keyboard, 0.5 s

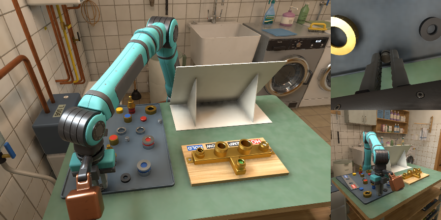R -195 535 374, 0 100 0, 99 0 13, 15. Base. Camera 1392, 0 58 82, 100 0 0

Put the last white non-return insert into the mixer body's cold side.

> d62 r45 w20 x4
